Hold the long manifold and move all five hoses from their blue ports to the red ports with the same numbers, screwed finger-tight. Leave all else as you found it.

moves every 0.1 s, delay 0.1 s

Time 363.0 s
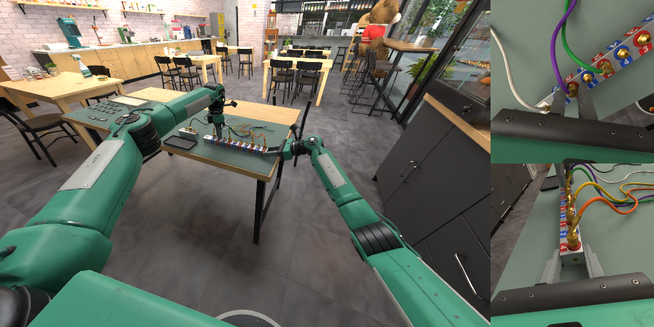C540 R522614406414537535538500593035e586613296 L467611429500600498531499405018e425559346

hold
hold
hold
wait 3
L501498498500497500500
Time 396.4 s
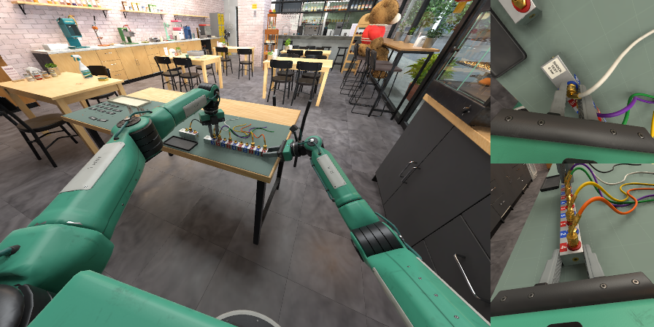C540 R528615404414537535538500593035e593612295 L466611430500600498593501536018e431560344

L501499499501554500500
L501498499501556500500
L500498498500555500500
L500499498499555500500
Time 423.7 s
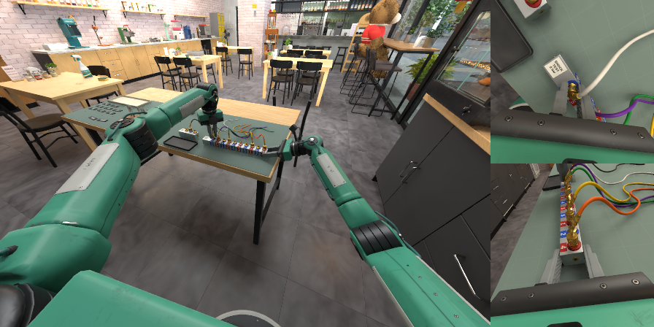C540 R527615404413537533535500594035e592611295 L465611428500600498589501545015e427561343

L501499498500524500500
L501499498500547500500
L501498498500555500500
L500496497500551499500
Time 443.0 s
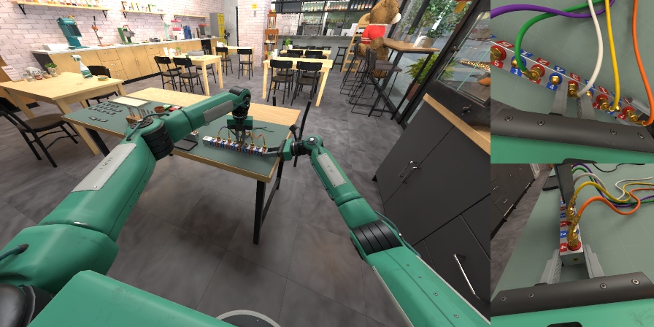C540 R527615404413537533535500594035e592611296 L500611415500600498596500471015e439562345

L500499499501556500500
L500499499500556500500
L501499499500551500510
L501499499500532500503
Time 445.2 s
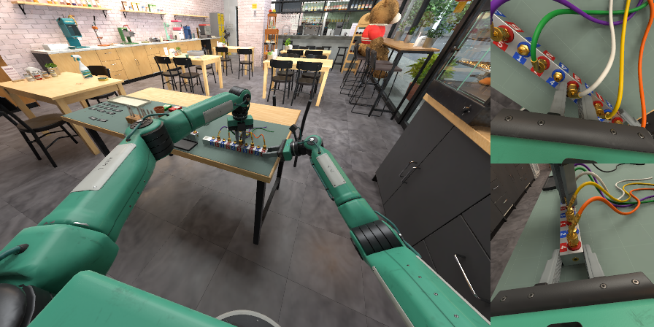C540 R527615404413537533535500594035e592611295 L500611415500600499594500533015e438562345

L500499499500533500500
L500499499500552500500
L500499499500555500493
L500499499500556500500
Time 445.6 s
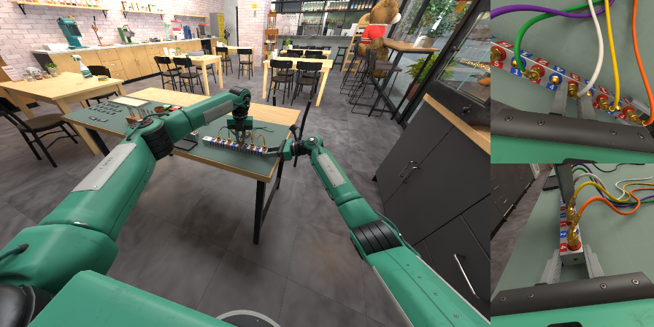C540 R527615404413537533535500594035e592611296 L500611415500600498596500471015e439562345

L500499499500556500500
L500499499501555500500
L500499499501548500510
L500499499500510500503
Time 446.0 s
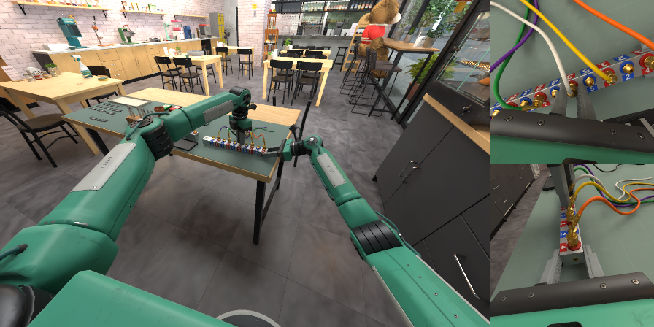C540 R527615404413537533535500594035e592611296 L500611415500600499546499411024e438561345

L501498498500468500500
L501498498500448500500
L500499498500445500500
L500499498500444500500
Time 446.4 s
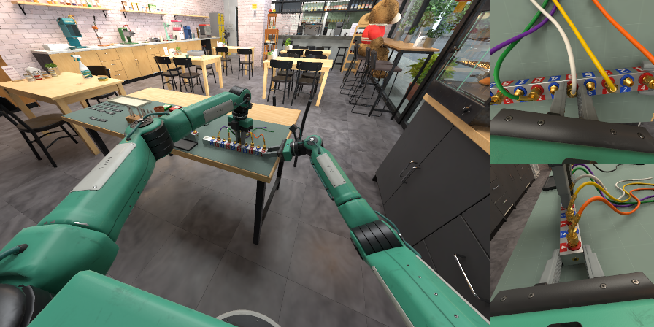C540 R527615404413537533535500594035e592611296 L500611415500600498590499456018e438561345

L500499499500444500500
L500498499500445500500
L500499498500453501492
L500499498500490501500
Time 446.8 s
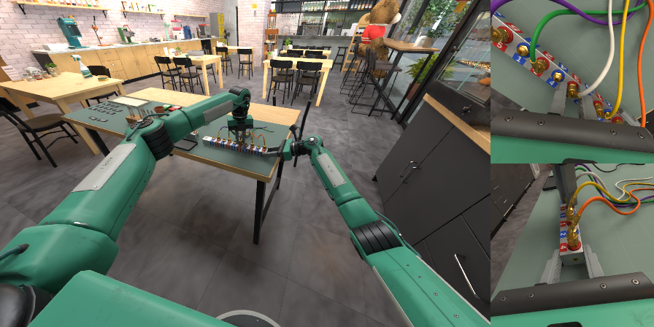C540 R527615404413537533535500594035e592611295 L500611415500600499594501533015e439562345

L500499498500533500493
L500499498500553500500
L500499498500555500500
L500499498500556500500
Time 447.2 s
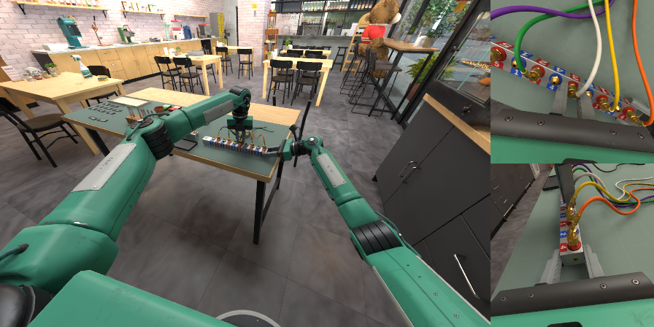C540 R527615404413537533535500594035e592611295 L500611415500600499596500471015e439561345

L500499498500556500500
L500499498500555500500
L500499498500548499510
L500499498500509499503
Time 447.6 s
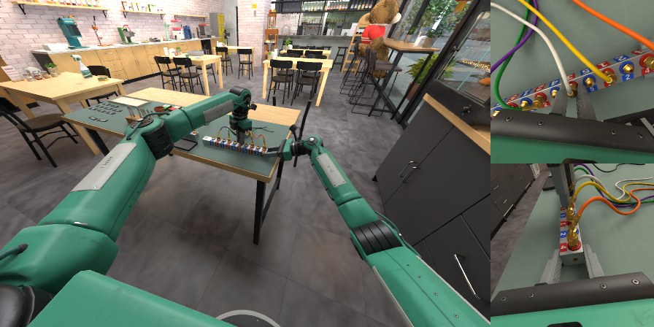C540 R527615404413537533535500594035e592611295 L500611415500600499546499411016e438561345

L500499498500468500500
L500498499500448500500
L500498499500444500500
L500498499500444500500
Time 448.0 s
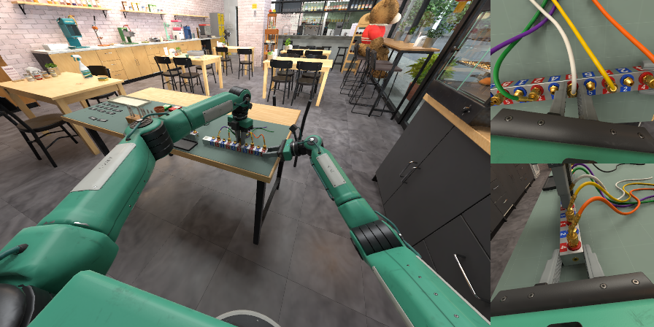C540 R527615404413537533535500594035e592611295 L500611415500600499590499456018e438561345

L500499498500444501500
L500499498500445501500
L500499499500452500492
L500498499500491500500
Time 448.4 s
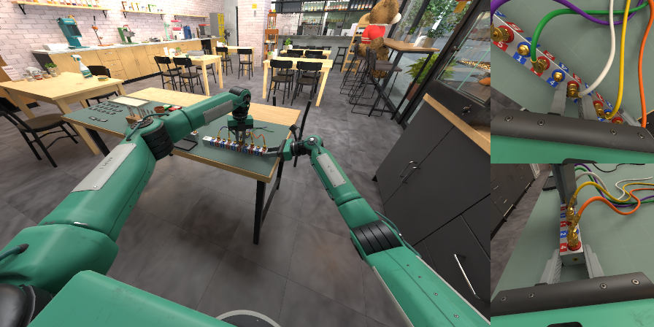C540 R527615404413537533535500594035e592611296 L500611415500600499594500533018e438562345

L500499498500532500492
L501499498500552500500
L501498498500556500500
L501498499501555500500
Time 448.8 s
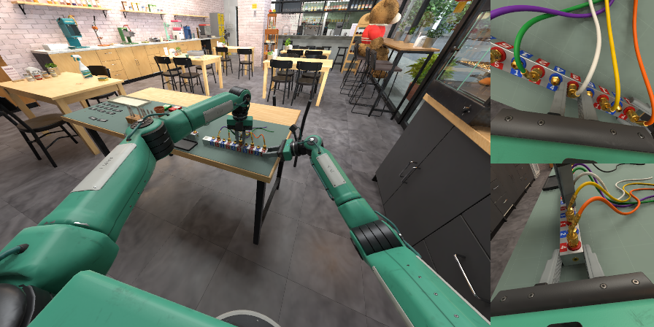C540 R527615404413537533535500594035e592611296 L500611415499600498596500471015e439562345

L500498499500556499500
L500498499500556499500
L500498499500548500503
L500498498501509500500
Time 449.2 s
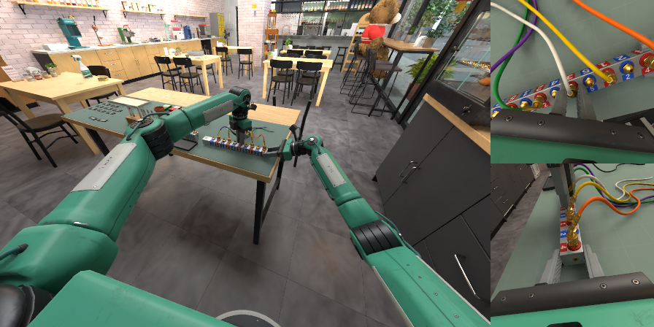C540 R527615404413537533535500594035e592611296 L500611415500600498546499411018e439561345

L501498498500468500500
L500499498500448500500
L500499499500444500500
L500499499500444500500
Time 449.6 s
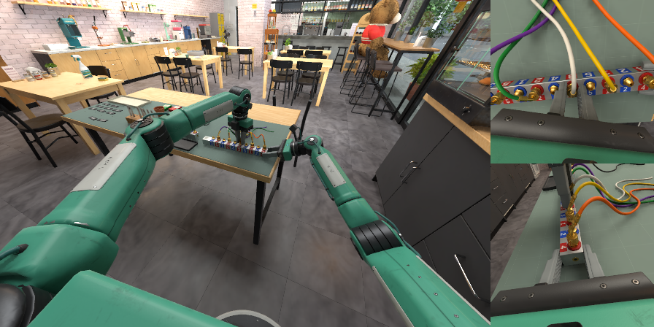C540 R527615404413537533535500594035e592611295 L500611415500600499590499456018e438561345

L500499498500444500500
L500499498500445501500
L500498499500452501492
L501498498500491500500
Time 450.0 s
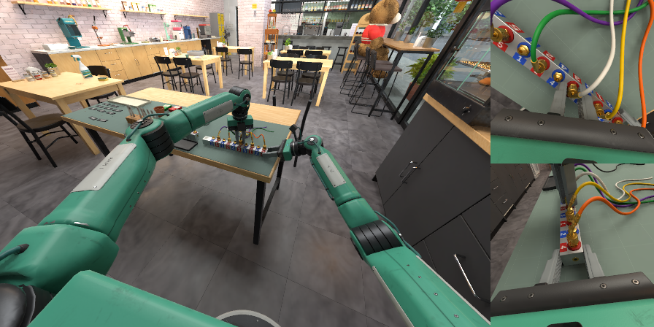C540 R527615404413537533535500594035e592611296 L500611415500600498594501533016e439562345

L501499498500532500500
L500499498500552500493
L500499498500556500500
L500499498500556500500
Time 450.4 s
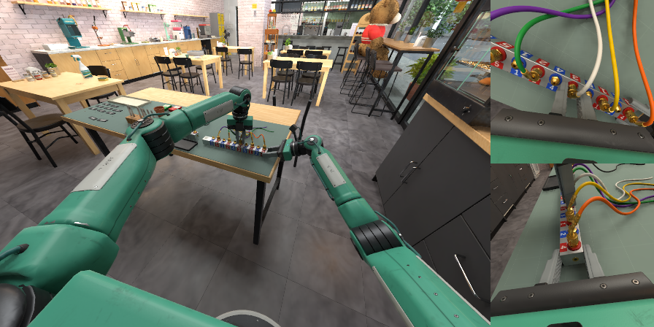C540 R527615404413537533535500594035e592611295 L500611415500600499596500471015e439561345

L500499498500556499500
L500498498500555499500
L500498498500548500510
L500498498500510500503
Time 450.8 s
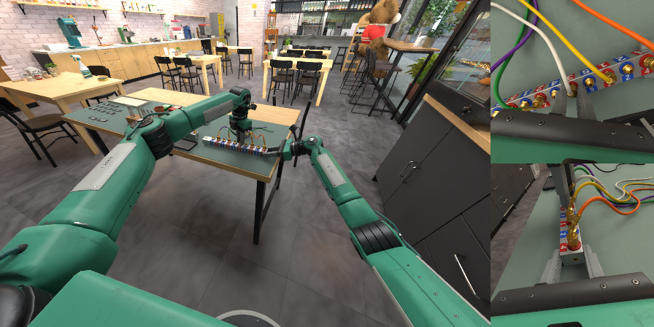C540 R527615404413537533535500594035e592611295 L500611415500600499546499411016e439561345

L500498498500468500500
L500499498500448500500
L500499499500444500500
L500499499500444500500
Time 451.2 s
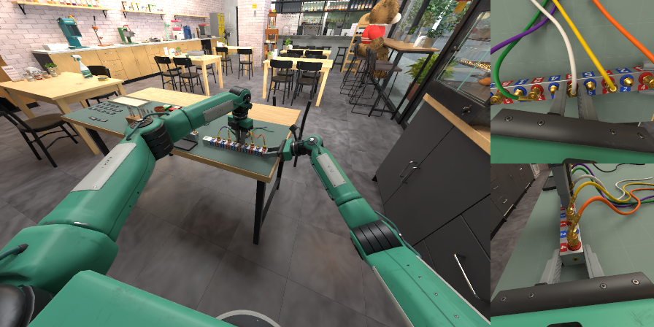C540 R527615404413537533535500594035e592611296 L500611415500600498590499456018e438561345

L500499498500445500500
L500499498500445500500
L500498499500448501500
L500498499500467501500
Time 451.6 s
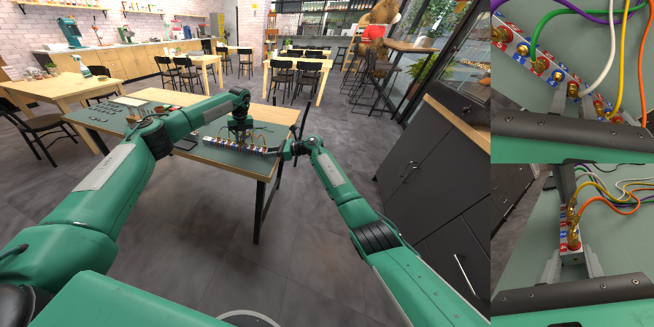C540 R527615404413537533535500594035e592611296 L500611415500600498594501535018e438562345

hold
hold
L501499498500500500500
hold
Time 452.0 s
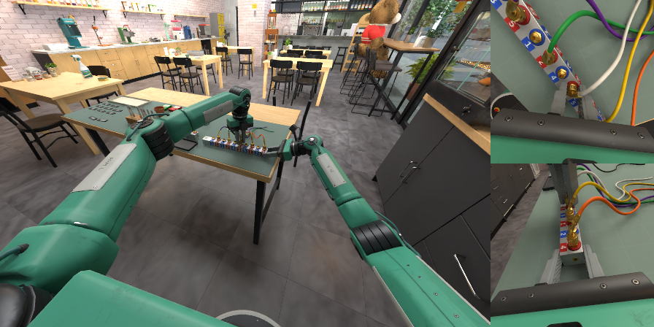C540 R527615404413537533535500594035e592611296 L500611415500600498590501545018e439562345

hold
hold
hold
L500499499500523500492
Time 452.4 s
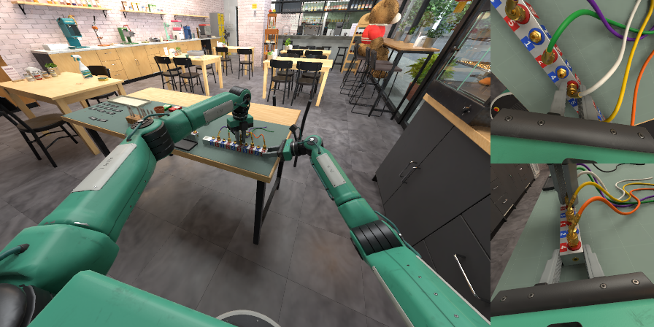C540 R527615404413537533535500594035e592611296 L500611415500600498590501545018e439562345

L500499499501546500500
L500498498501555500500
L500498498500555500493
L500498498500555500500
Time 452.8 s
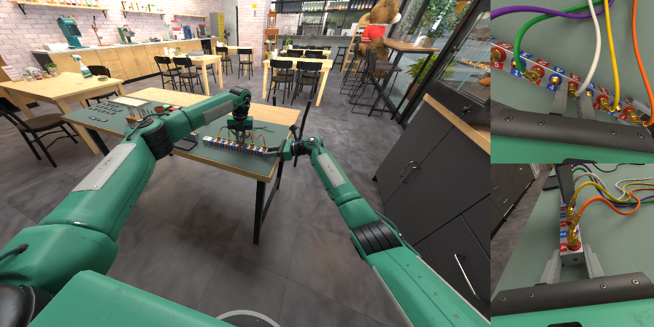C540 R527615404413537533535500594035e592611295 L500611415500600499596500471015e438561345

L500498498500555500500
L500498498500555500500
L500498498500548500510
L500498498500509500503
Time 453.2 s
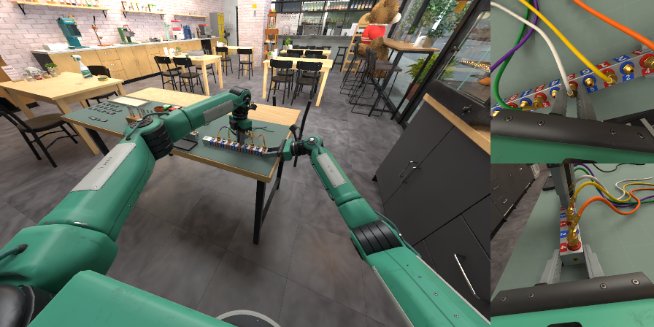C540 R527615404413537533535500594035e592611295 L500611415500600499546499411025e438561345

L500498499500467500500
L500499499500448500500
L500499498500445500500
L500499498500444500500
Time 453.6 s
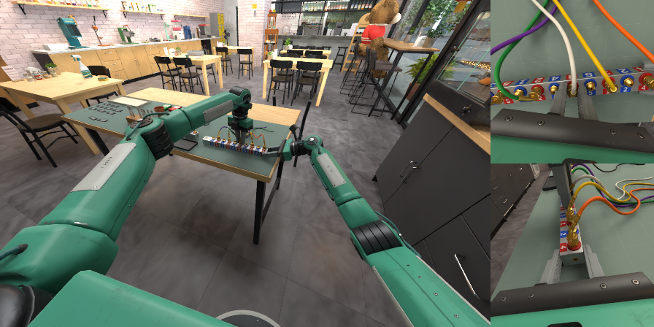C540 R527615404413537533535500594035e592611296 L500611415500600499590500456018e438561345

L500499499500444500500
L501499499500444500500
L501498498500452500492
L500498498500491500500
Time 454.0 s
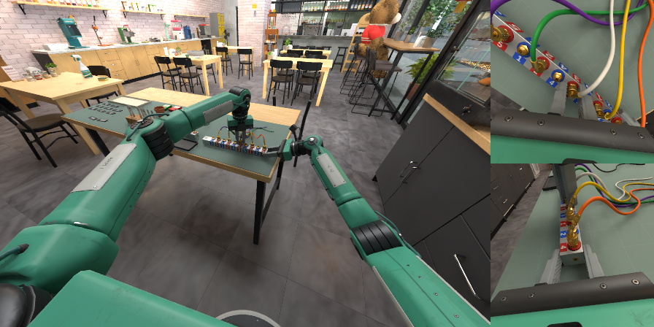C540 R527615404413537533535500594035e592611296 L500611415500600499594500534015e438562345

L500498498500533500500
L500498498500552500500
L500498498500555500493
L500498498500555500500
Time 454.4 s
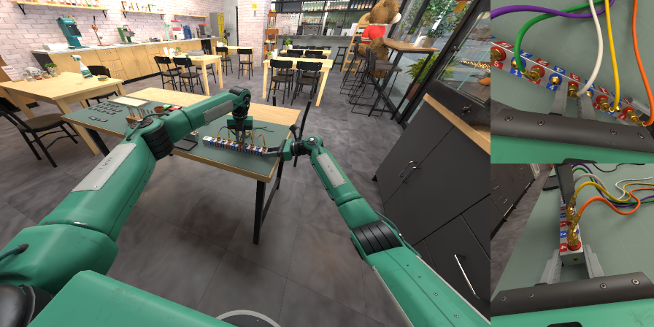C540 R527615404413537533535500594035e592611295 L500611415500600498596500472015e438562345

L500498498500556500500
L500498498500556500500
L500498498500549500510
L500498498500509500503
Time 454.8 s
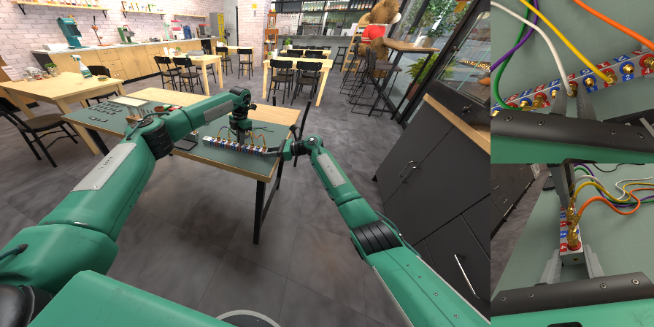C540 R527615404413537533535500594035e592611295 L500611415499600499547499412024e438561345

L500498499500467500500
L500499499500448500500
L501499498500444500500
L500499498500444500500
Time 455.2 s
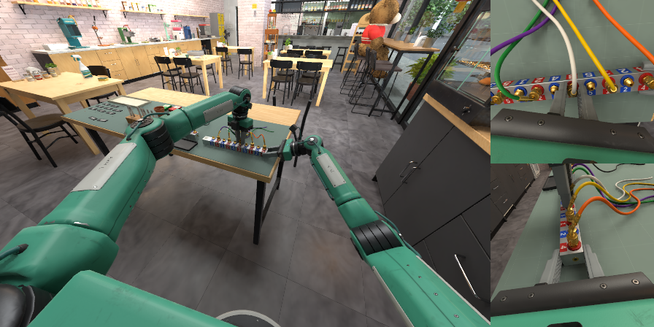C540 R527615404413537533535500594035e592611295 L500611415500600498590499456018e439561345

L500499499500444500500
L500499499500445501500
L500499498500452501492
L500499498501491500500
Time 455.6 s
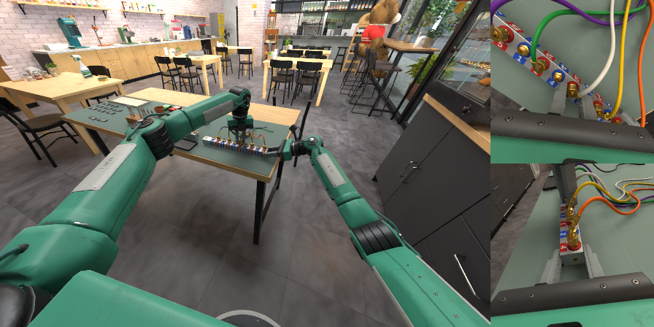C540 R527615404413537533535500594035e592611296 L500611415500600498594501534015e439562345

L500499498501533500493
L500499498500552500500
L500499498500556500500
L500498498500556500500
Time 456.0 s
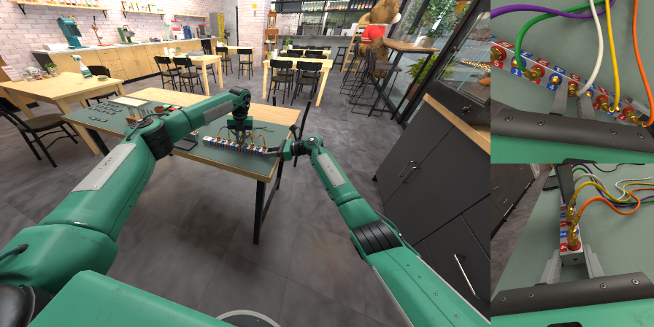C540 R527615404413537533535500594035e592611295 L500611415500600499596500472015e438562345

L500498498500556500500
L500498498500556500500
L500498498500548500510
L500498498500509500503
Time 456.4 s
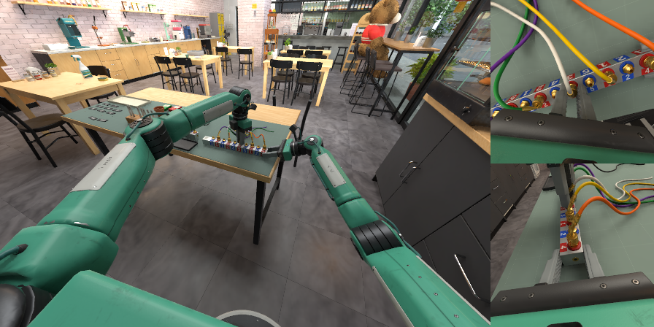C540 R527615404413537533535500594035e592611295 L500611415500600499547499412024e438561345

L500498499500468500500
L500499499500448500500
L500499499500444500500
L500499498500444500500
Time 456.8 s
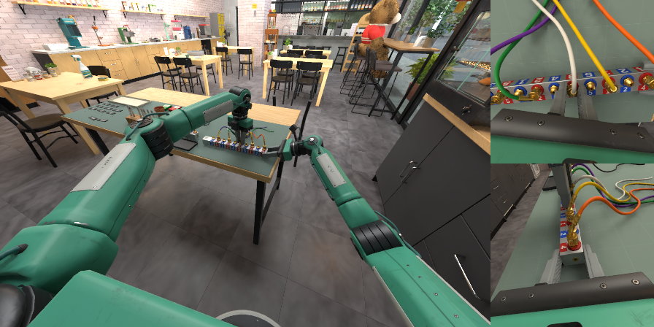C540 R527615404413537533535500594035e592611296 L500611415500600499590499457018e438561345

L501499498500445500500
L500499499500444500500
L500498499500452500492
L500498498500490501500
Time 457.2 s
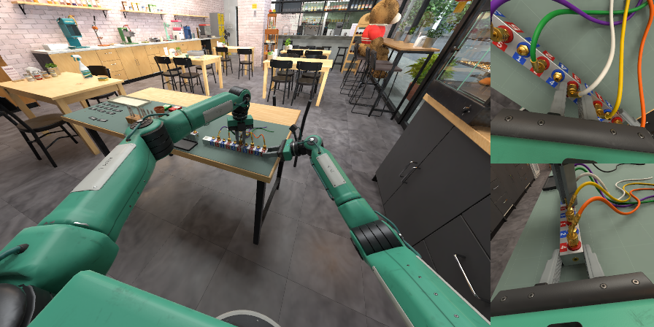C540 R527615404413537533535500594035e592611296 L500611415500600499594500534015e438562345

L500499498500533501500
L500499498500552500500
L500499498500556500493
L500499498500556500500
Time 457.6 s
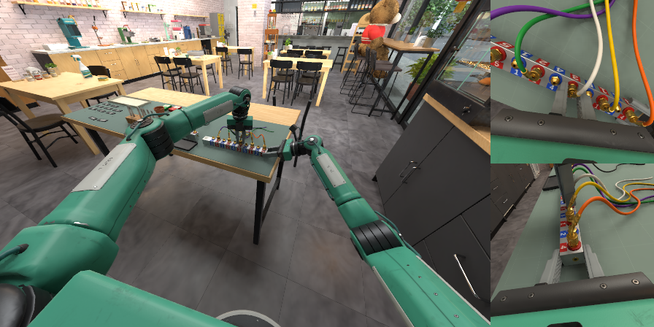C540 R527615404413537533535500594035e592611295 L500611415500600499596500472015e438561345

L500499498500556500500
L500499498500555500500
L500499498500548500510
L500499498500509500503
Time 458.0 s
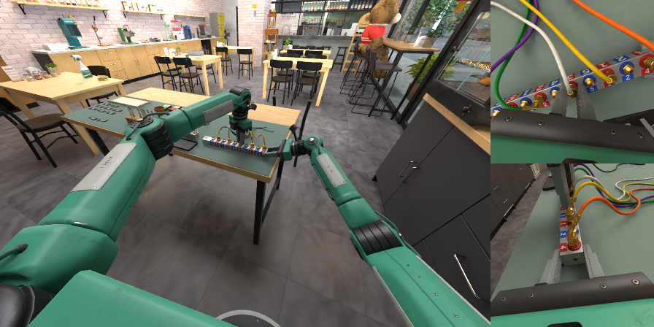C540 R527615404413537533535500594035e592611295 L500611415500600499546499411021e438561345

L500498499500467500500
L500498499500448500500
L501499498500445500500
L500499498500445500500
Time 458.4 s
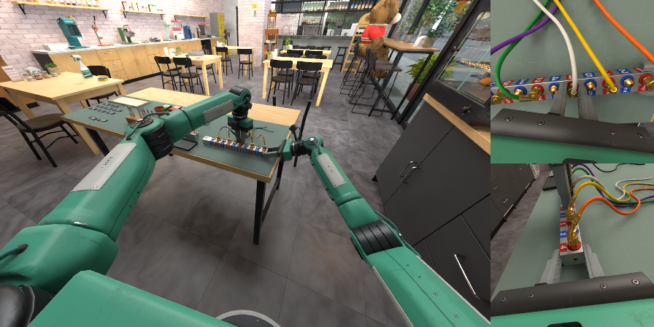C540 R527615404413537533535500594035e592611296 L500611415500600499590500456018e438561345

L500498499500445500500
L500498499500444500500
L500499498500452500492
L500499498500490500500
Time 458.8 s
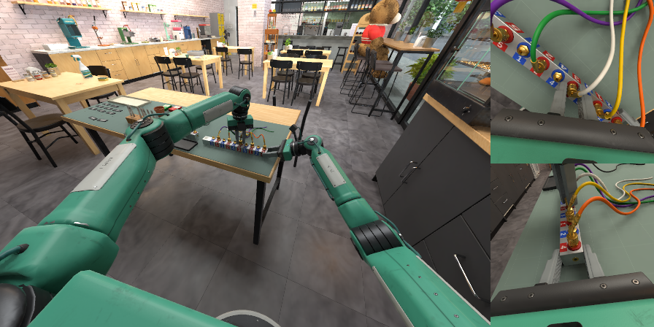C540 R527615404413537533535500594035e592611296 L500611415500600499594500533018e438562345

L500499499500532500492
L500499499501552500500
L500499499501555500500
L500499499500556500493
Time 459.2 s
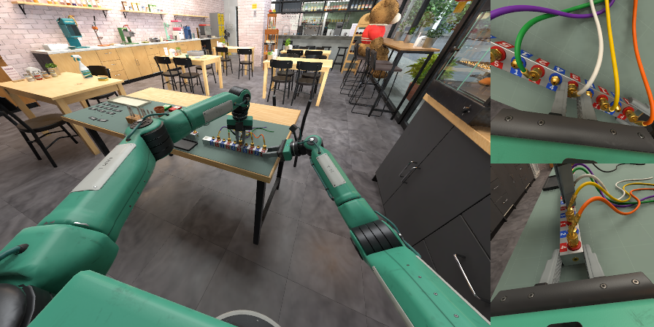C540 R527615404413537533535500594035e592611296 L500611415500600499596499472015e438562345

L500499499500556500500
L500499499501556500500
L500499499501548500510
L500498499500509500503
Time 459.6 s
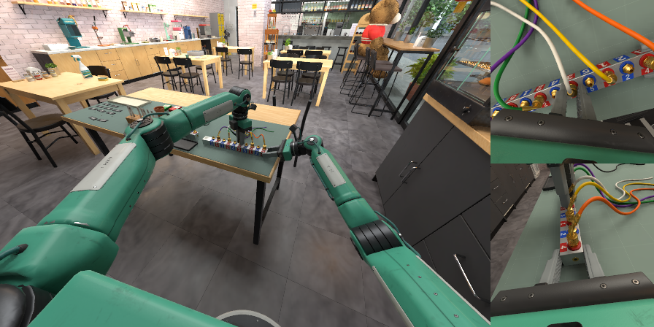C540 R527615404413537533535500594035e592611296 L500611415500600499546499411016e438561345

L500498498500467500500
L501499498500448500500
L501499498500444500500
L500499499500444500500
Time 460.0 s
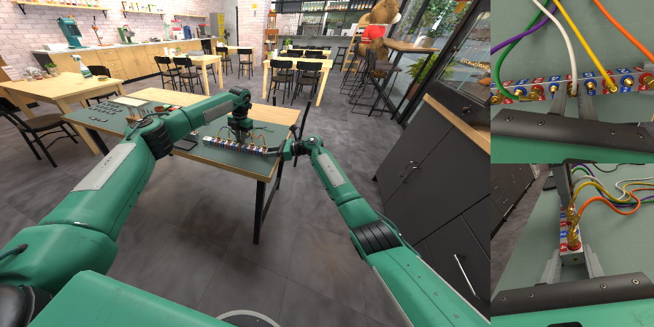C540 R527615404413537533535500594035e592611296 L500611415500600498590499456018e438562345

L500498499500444500500
L500498498500444501500
L500499498500449501500
L500499498500468500500
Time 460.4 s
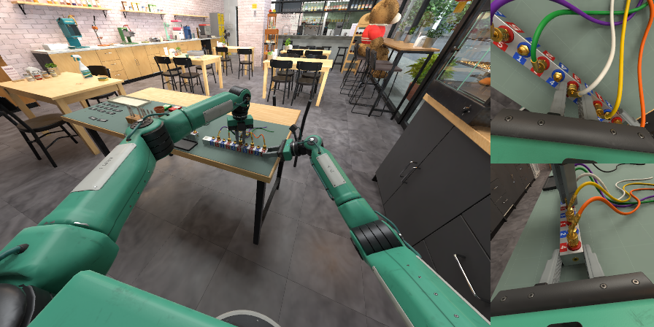C540 R527615404413537533535500594035e592611296 L500611415500600499593501535018e439562345

L500499498500488500500
hold
hold
L501498499500501500492
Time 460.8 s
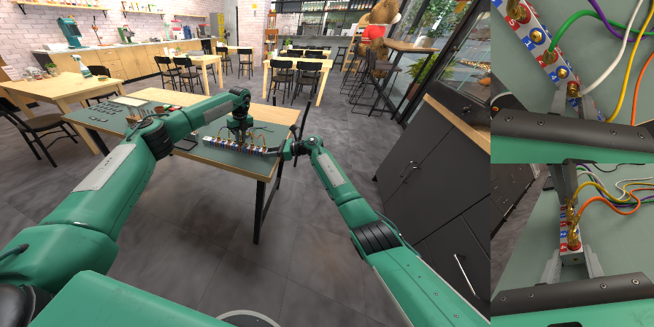C540 R527615404413537533535500594035e592611296 L500611415500600498589501545018e438562345

L501498499500504500500
L501498498501523500500
L501498498501544500493
L501498498500554500500
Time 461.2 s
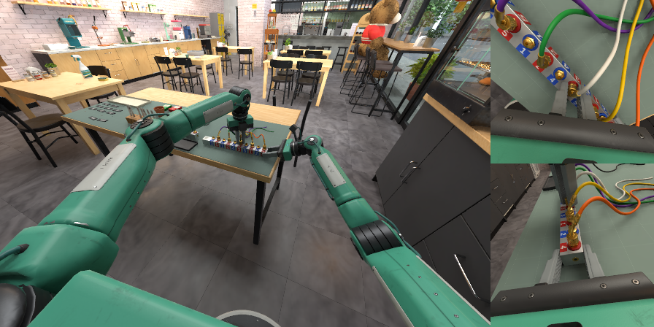C540 R527615404413537533535500594035e592611295 L500611415500600499599500513015e438562345

L501498498500556500500
L501498498500556500500
L500498498500555500500
L500498498500556499500
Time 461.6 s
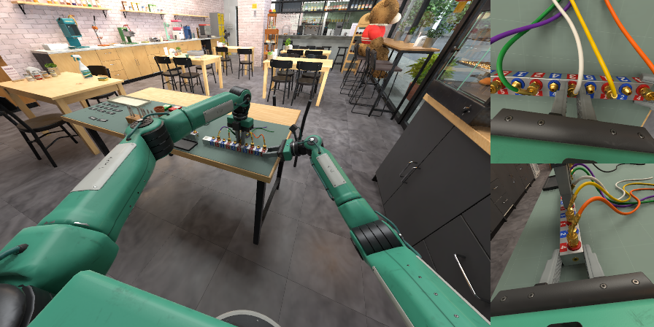C540 R527615404413537533535500594035e592611295 L500611415499600499576500436015e438561345

L501498499500551499510
L501498499500525500503
L500499498500484500500
hold
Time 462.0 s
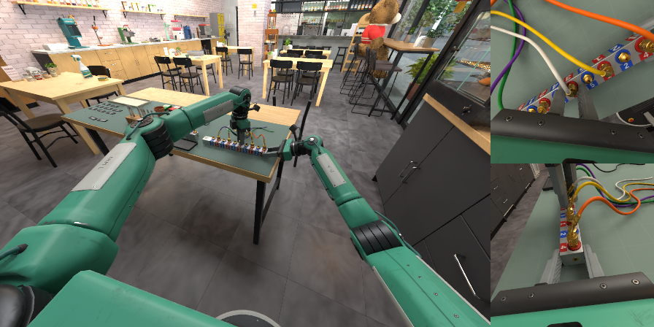C540 R527615404413537533535500594035e592611296 L500611415500600499553499415018e438561345

hold
hold
hold
L500499499500482500500
L500499499500463500500
